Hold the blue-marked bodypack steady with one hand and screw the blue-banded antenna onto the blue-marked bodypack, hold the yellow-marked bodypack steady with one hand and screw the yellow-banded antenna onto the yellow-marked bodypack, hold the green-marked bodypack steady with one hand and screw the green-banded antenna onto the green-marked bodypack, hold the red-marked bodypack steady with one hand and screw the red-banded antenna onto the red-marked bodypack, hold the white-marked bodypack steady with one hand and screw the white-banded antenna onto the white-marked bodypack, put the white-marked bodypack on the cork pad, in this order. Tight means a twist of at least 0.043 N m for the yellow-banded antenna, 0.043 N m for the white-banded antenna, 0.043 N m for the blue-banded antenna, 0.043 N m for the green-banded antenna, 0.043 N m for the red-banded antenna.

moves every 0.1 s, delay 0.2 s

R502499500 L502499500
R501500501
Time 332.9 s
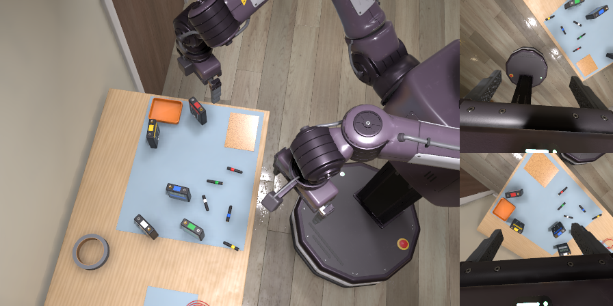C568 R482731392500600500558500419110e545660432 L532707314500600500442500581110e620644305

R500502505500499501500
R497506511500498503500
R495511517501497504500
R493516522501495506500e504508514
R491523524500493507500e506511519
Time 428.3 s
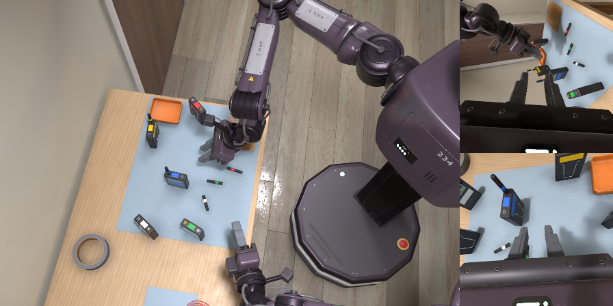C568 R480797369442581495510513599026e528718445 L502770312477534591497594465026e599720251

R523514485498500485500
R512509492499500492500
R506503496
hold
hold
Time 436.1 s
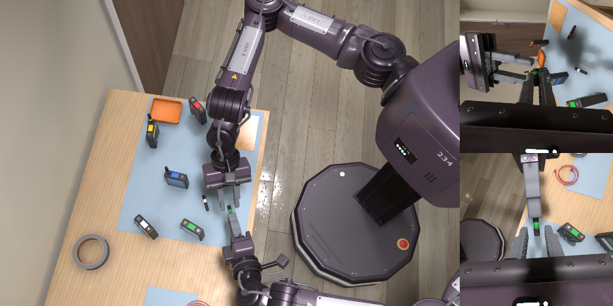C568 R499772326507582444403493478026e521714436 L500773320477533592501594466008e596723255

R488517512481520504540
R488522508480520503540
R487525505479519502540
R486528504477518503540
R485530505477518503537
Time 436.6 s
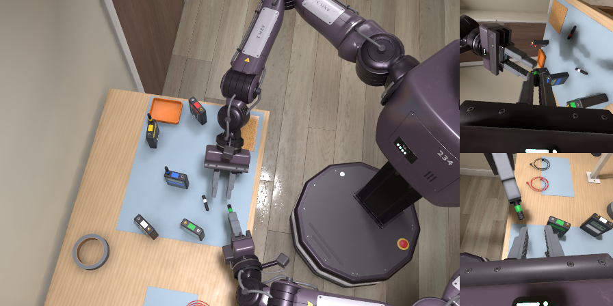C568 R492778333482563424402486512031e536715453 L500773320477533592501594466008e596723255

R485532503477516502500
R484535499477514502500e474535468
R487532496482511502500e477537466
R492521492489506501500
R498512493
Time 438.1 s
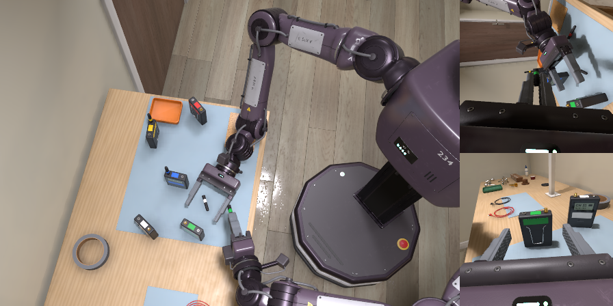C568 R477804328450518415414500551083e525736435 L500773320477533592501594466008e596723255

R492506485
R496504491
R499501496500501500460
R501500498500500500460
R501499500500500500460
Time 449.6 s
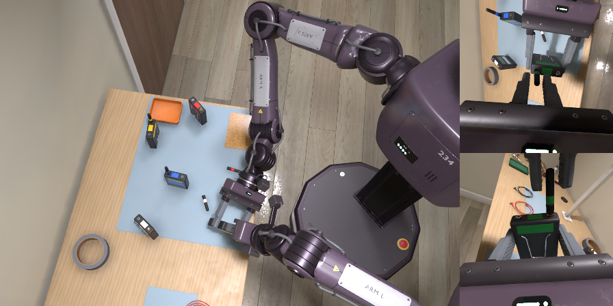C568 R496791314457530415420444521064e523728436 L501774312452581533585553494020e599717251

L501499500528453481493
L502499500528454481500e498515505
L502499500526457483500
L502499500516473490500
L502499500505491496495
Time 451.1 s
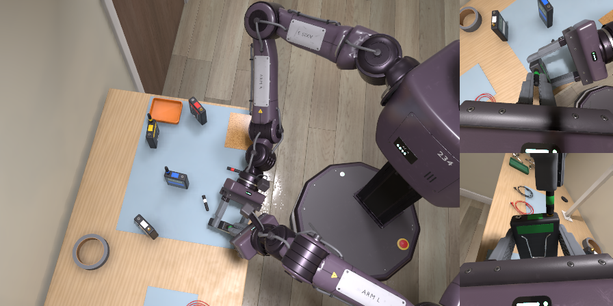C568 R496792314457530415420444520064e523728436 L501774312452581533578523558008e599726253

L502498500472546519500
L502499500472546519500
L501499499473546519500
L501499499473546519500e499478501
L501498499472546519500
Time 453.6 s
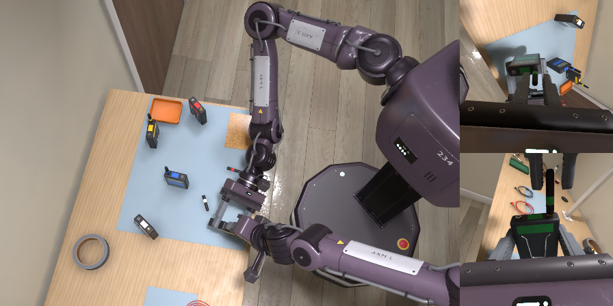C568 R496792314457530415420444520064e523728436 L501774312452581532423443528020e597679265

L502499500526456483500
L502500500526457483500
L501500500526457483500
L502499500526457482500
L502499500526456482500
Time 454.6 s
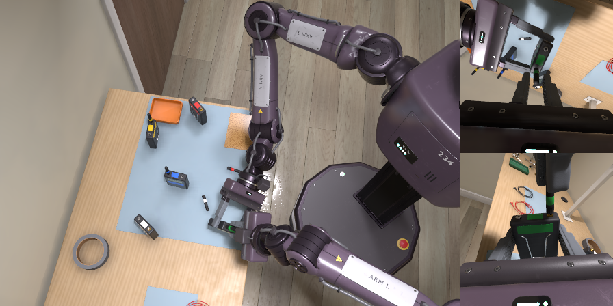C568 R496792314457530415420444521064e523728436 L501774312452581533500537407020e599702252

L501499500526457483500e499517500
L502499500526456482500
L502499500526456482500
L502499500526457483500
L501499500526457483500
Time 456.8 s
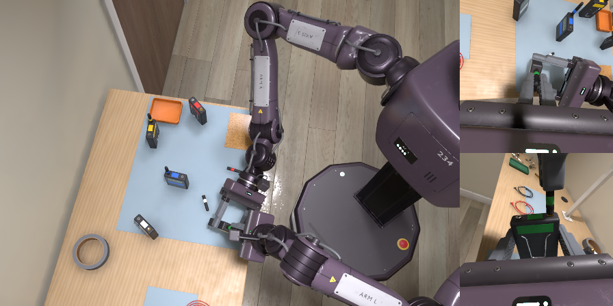C568 R496792314457530415420444521064e523728436 L501774312452581533524477594008e598732255

L501499500473546519500
L502499499472546519500e499478495
L502499499472546519500
L502499499472546519500
L501499500472546519500
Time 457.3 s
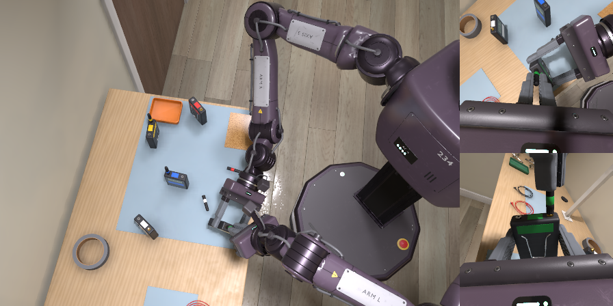C568 R496792314457530415420444520064e523728436 L501774312452581533581528551008e599725252

L501499500472546519500
L501499499472546519500
L501499499472546519500
L501498499472546519500e498475503
L501498500473545519500
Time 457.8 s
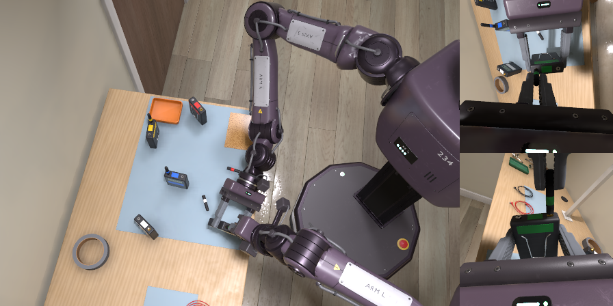C568 R496792314457530415420444521064e523728436 L501774312452581533566558453008e599714251

L501498500473545519500
L501498500472546519500
L501499499472546519500
L501499500473546519500
L501499500473546519500
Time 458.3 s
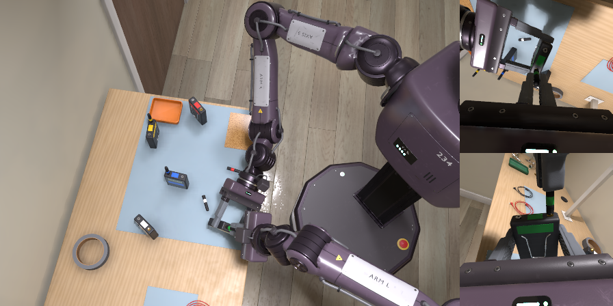C568 R496791314457530415420444521064e523729436 L501774312452581533480526406008e599702252

L501499500472546519500
L502498500472546519500e497476512
L502498500473546519500
L501499500473546519500
L501500500472546519512
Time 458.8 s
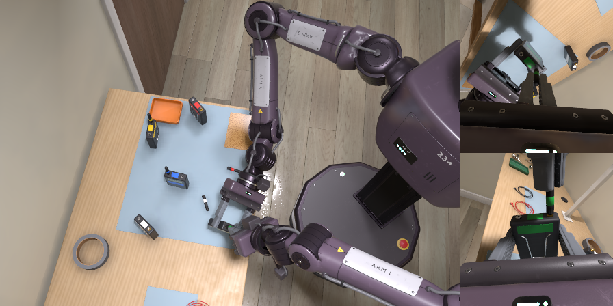C568 R496791314457530415420444521064e523728436 L501774312452581533415466460008e598690257

L501498500472546519500
L502498500475543517500
L502499500484526511500
L502500499496506503500
L502500499511482493500
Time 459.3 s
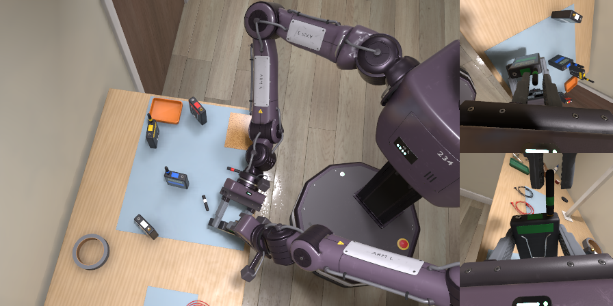C568 R496792314457530415420444520064e523728436 L501774312452581533437442552020e597679265

L501499499522463485500
L502500500526456482500
L502499500527455482500e500519488
L501499500527455483500
L501499500527456483500
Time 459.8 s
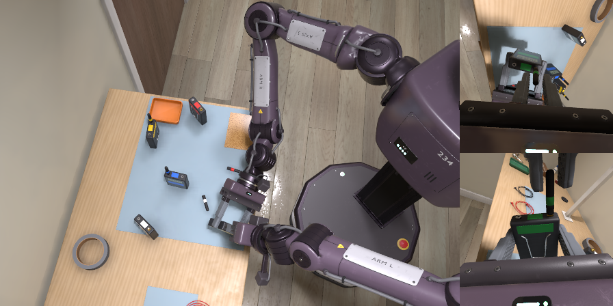C568 R496792314457530415420444520064e523728436 L501774312452581533413451495020e598684261

L502499499527456482500
L502499500526455482500
L502499500526455482500
L502499500527455482500
L501499500527455482500
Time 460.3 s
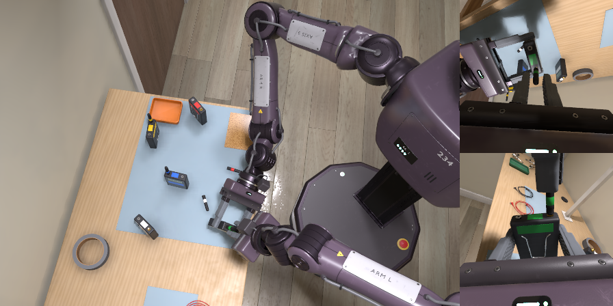C568 R496792314457530415420444520064e523728436 L501774312452581532447502415020e598695254

L501500500527456482500e498520498
L502500500526456482500
L502499500526455482500
L502499500527455483500
L501499500527455483500
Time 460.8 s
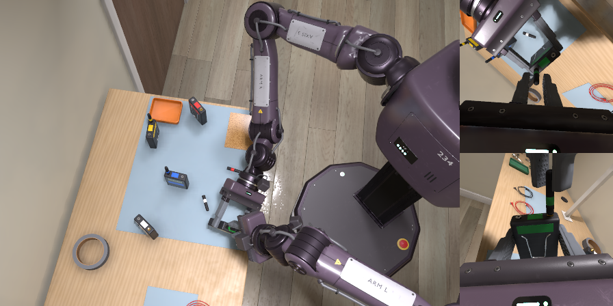C568 R496792314457530415420444521064e523728436 L501774312452581533534552422020e599707251

L501499500526455482500
L501499501526456482500e497516504
L502499501527456482500
L502499500527455482500
L502500499527455482500
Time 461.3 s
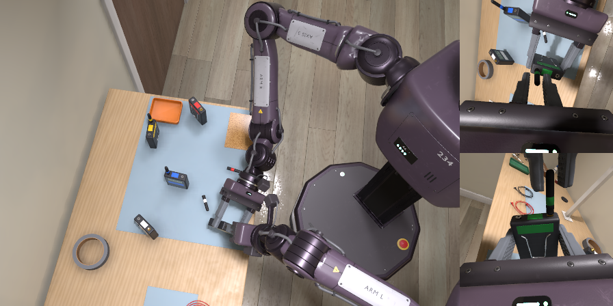C568 R496792314457530415420444520064e523728436 L501774312452581533587549507020e599718251

L501499500527456482500
L501499500527455482500
L501499500526455482493
L502499500526455482500e498513507
L502499500525459484500
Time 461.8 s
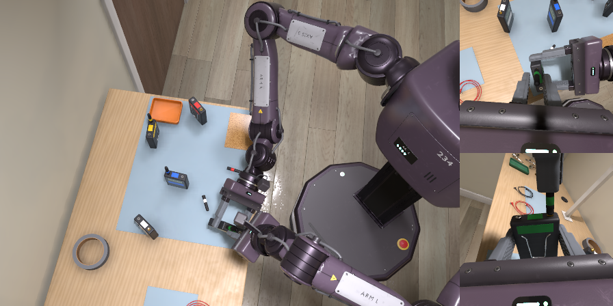C568 R496792314457530415420444521064e523728436 L501774312452581533551495586020e598729254

L502500500515475490500
L502500500505491496500
L501499500501498500495
hold
L502499500500501500497
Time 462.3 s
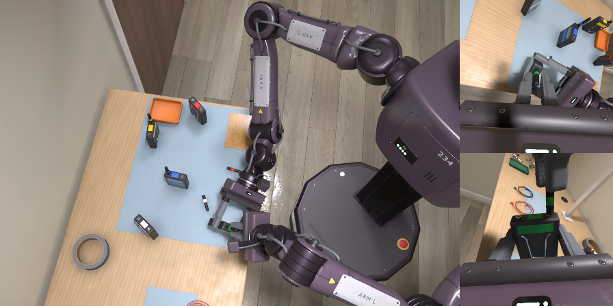C568 R496792314457530415420444521064e523728436 L501774312452581532501464593009e598734256

hold
hold
L501499500488519508500
L501499500477538516500
L502498499474544518500
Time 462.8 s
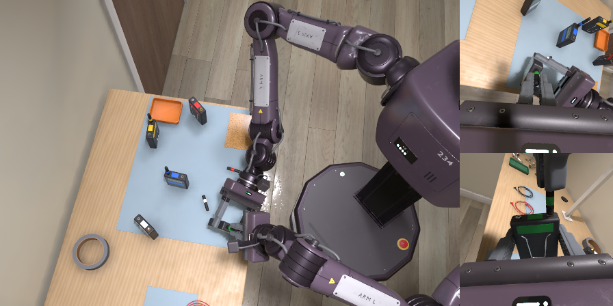C568 R496792314457530415420444521064e523728436 L501774312452581533506466594008e598734256

L502498499473545518500
L502499500473545518500e499479495
L501499500473545518500
L501499500473545518500
L502498500474544518500
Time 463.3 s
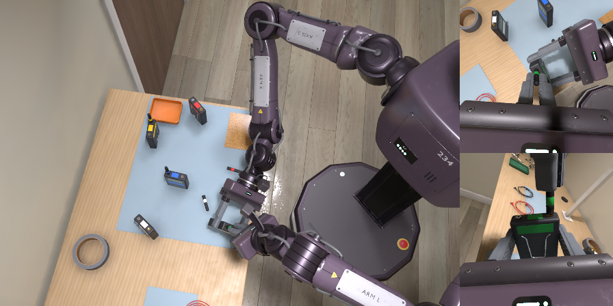C568 R496792314457530415420444520064e523728436 L501774312452581533579524557008e598726253

L502498499474544518500
L502499499473545519500
L501499500473545519500
L501499500473545518500e497477503
L501498500473544518500
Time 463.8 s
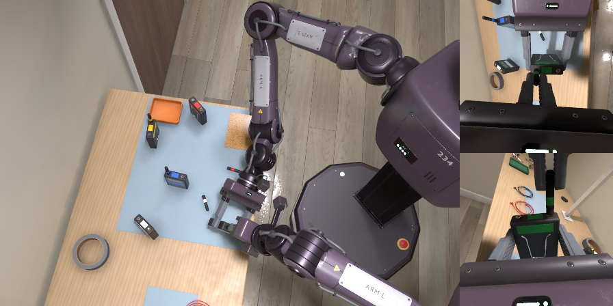C568 R496792314457530415420444520064e523728436 L501774312452581533572558462008e599716251

L502498500473544518500
L502499499474545518500
L501499499474545519500
L501498499473545519500
L502498500473545518500e498475509
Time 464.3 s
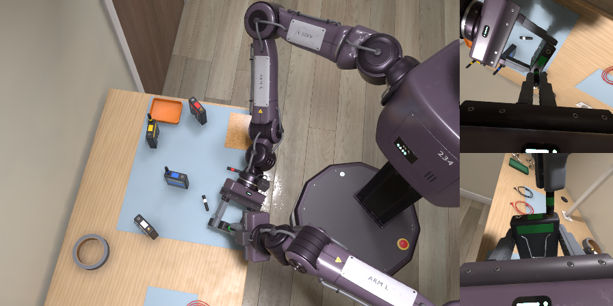C568 R496792314457530415420444521064e523728436 L501774312452581533493534406008e598704252

L502499500473545518500
L502499500473545518500
L502499499473544518500
L501499499473544518500
L501499499473545518500
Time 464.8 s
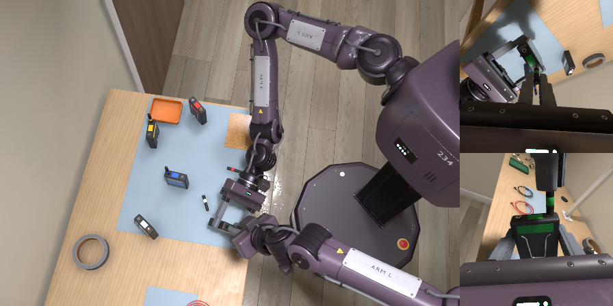C568 R496792314457530415420444521064e523728436 L501774312452581533420475445009e598692256

L502499499473545518517
L502499500474545518500
L501498500475542517500
L501499500485526511500
L502499500495509504500
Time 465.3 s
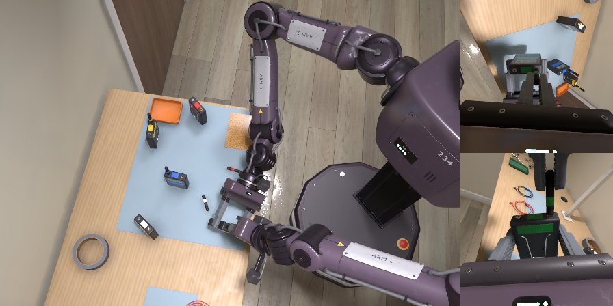C568 R496792314457530415420444521064e523728436 L501774312452581533429442539015e597681263

hold
L502499499
hold
hold
L505493498
R501500500 L509487495
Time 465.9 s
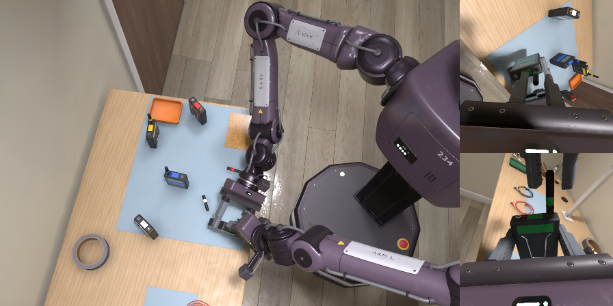C568 R496792314457530415420444520064e523728436 L501774312451581533440442555026e597678265

R498504502 L511484494
R493508503498501498500 L510485494
R481509501491505489500 L506491496
R470509498483510481500 L503497499
R466509496480512477500
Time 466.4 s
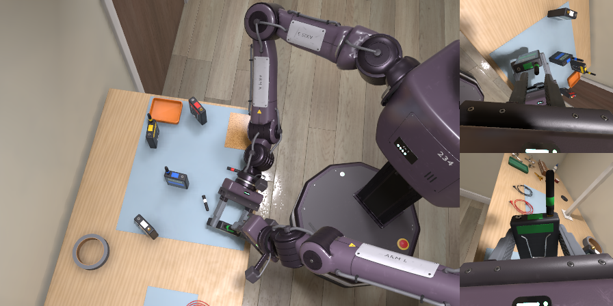C568 R494794314457530415419445522064e523729435 L504768309451581533440442554026e602674263

R469511495479511477500
R477517495483508481500
R485524497488506487500
R493522498493504493500
R499516500
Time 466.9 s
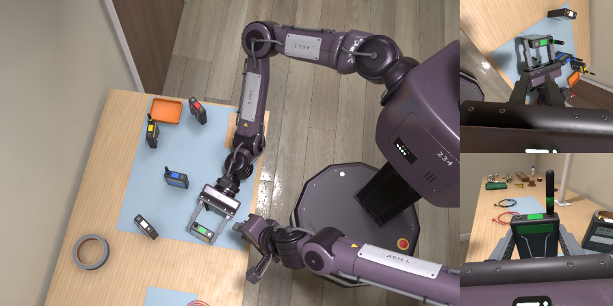C568 R477801312451518415413491548064e522738427 L505768309452581533440442555026e602674263

R501509500
R502505500501500501519e498502493
hold
R501500500500500500500
hold
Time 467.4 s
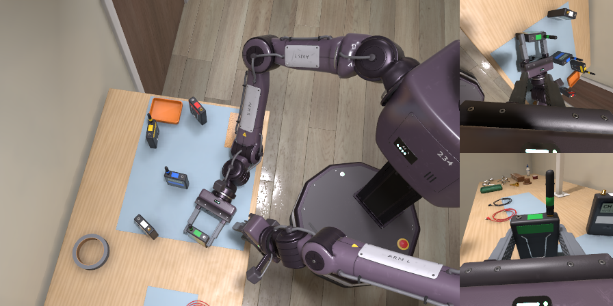C568 R475810312449516415414500551064e522744422 L505768309451581533440442554026e602674263

hold
hold
hold
hold
R504495504 L501503502506494498500
R507491509 L500508504513486496500
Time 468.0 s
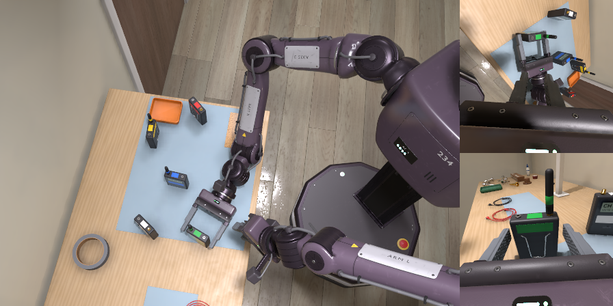C568 R475810312449516415414500551083e522744422 L505768309451581533440442554026e602674263

R511483516 L499513507521479494500
R515477523501501498460 L499515509527474492500e498533480
R517481532504504487460 L499517510530472490500
R519489537507509477460 L499517510531473488500
R520494538508513472500 L499517509531475487500
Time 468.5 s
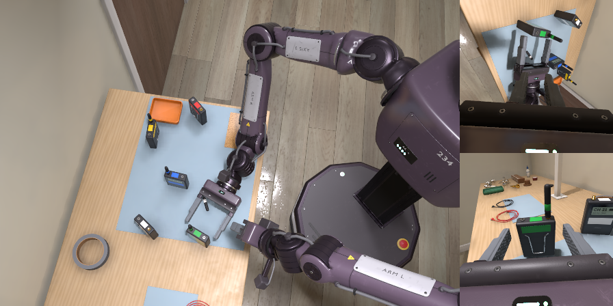C568 R479803319449518416415501552083e523738431 L504773312448575541423438515026e602684256

R519497536509515471500 L499517509531476486500
R518500535509517471460 L499517509532476485500
R518501534509519472470 L499517509532478484500
R517502534510521473500 L498517509533480483500
R517502535511523475500 L499517510533481482500
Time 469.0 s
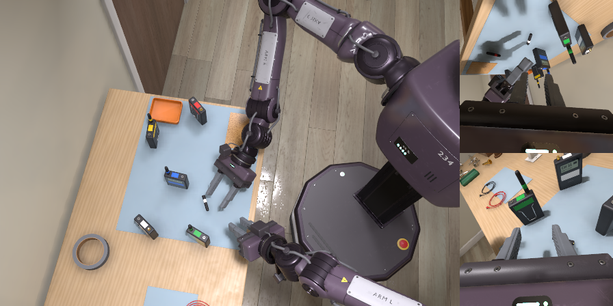C568 R489800339449555434438530573043e533721450 L502783318442561555420473446026e603707247

R517502536512525477500 L499517509533482481500
R516502536513526479500 L499516509533483480500
R516503536513527481500 L499517509533485479500
R515505534513527483500 L499516509532487480500
R510505525511521489500 L500511506524491485500
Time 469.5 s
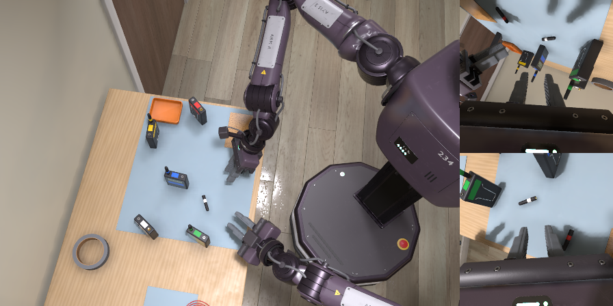C568 R499802358460586469491530595026e535716452 L501793323439543567448542425026e607732247

R506505515507513494500 L501506504515495491500
R504504507504507497500 L501502502507498496500
hold
R501499500
hold
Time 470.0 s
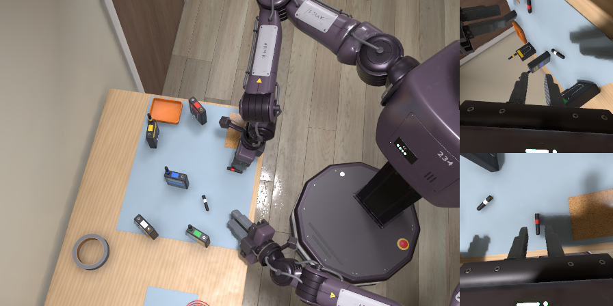C568 R503805370471595494526514596026e528719445 L500799326438531572473578443026e610745251

R500501500
R499509499
R497517498e495502494
R494523498500499500500
R492526498
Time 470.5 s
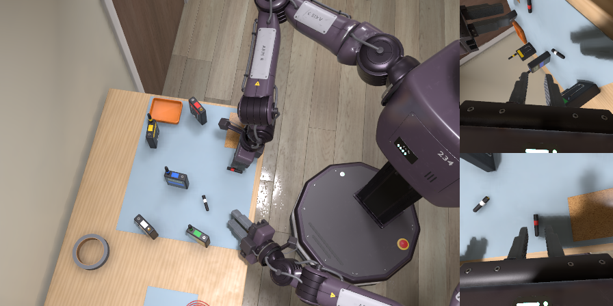C568 R503808370471596495527513596026e528719444 L500799326438532572473578443026e610745251

R494525499
R495519499
R498511499
R500506499500500500474
hold
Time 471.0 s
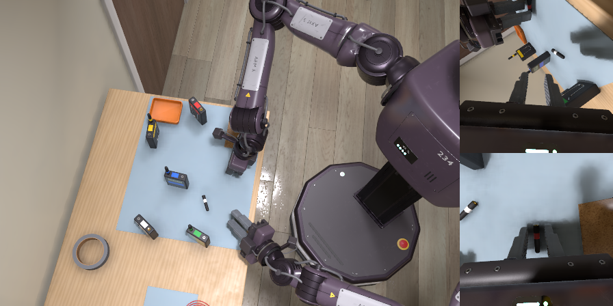C568 R499820369471596495526513596026e526722441 L500799326438532572473578443026e610745251

hold
hold
hold
hold
hold
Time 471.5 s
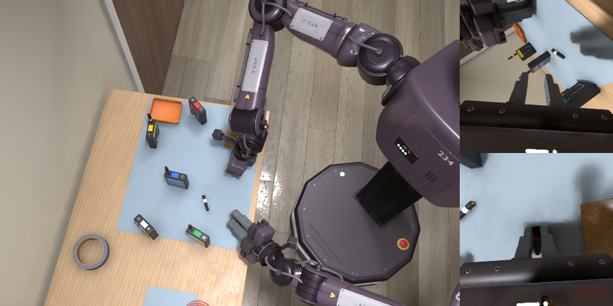C568 R498821369471596495526513596009e525723440 L500799326438532572473578443026e610745251

hold
R502494500
R502488500499501500500
R502478495497504501500
R501470488493508501500
R496470475487516502500
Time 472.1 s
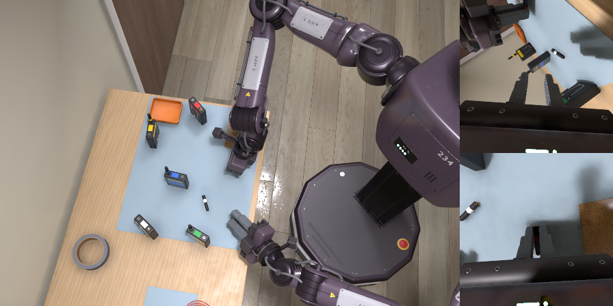C568 R499818369471596494527514595009e526722441 L500799326438532572473578443026e610745251

R492475464480523502500
R490482457477526501500
R488487456476526499500
R489491458477523498500
R492495463481518498500e492505487
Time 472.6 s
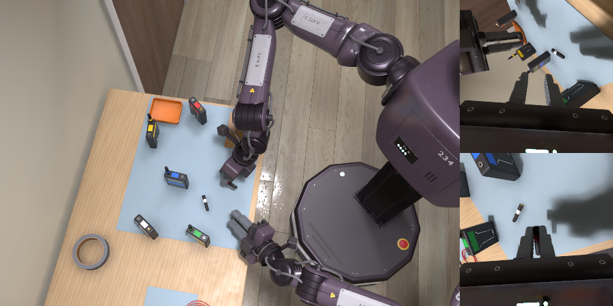C568 R495805351463590476559542569009e525721441 L500799326438532572473578443026e610745251

R496499473487512499500
R500500483493506500500
R502500493
R501499498
R501499500500500500500
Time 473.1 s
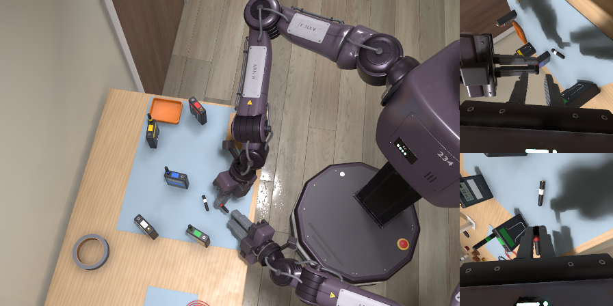C568 R491804336458583463574554540009e522724435 L500799326438532572473578443026e610745251

hold
L501500500
L497502504
L493504509
L492504512
L492504512
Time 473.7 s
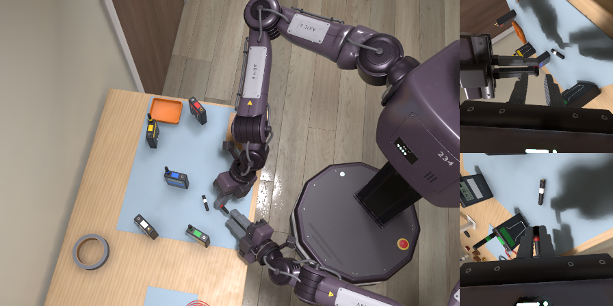C568 R491804336458583463574554540009e522724435 L499800327438531572473578443026e609745252

L494503509
L497501505500499501474
hold
L501499500500500500500
hold
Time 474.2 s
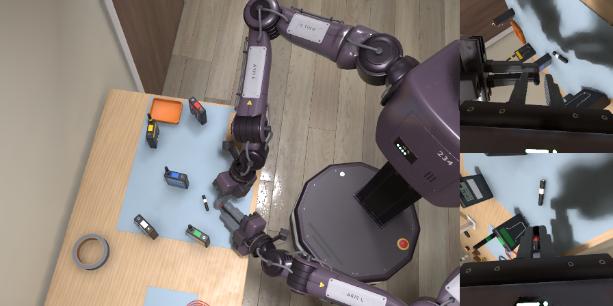C568 R491804336458583463574554540009e522724435 L495802332438531572473578443026e605748257

hold
hold
hold
hold
R501499500500500500517
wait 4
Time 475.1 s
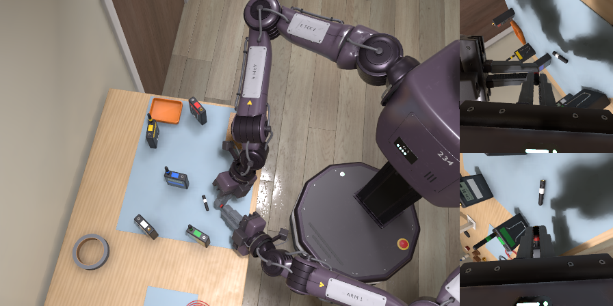C568 R491804336458583463574554540009e522724435 L495802332438532572473578443008e604747257

hold
R503497500
R505493502
R507487509500499502540
R509482517501496504540
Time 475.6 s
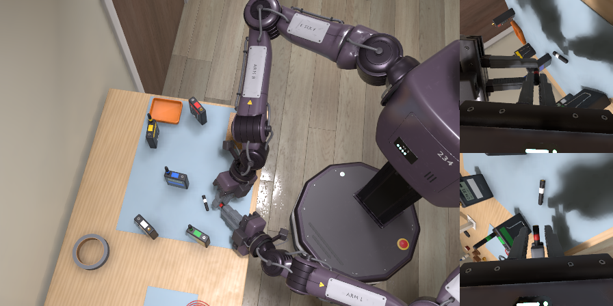C568 R492803336459583463574554540026e522724435 L495802332438531572473578443008e604747257

R507484529503490508540
R503491541505483514540
R500497549507479519540
R498500551508478521532
R496501550508478521500
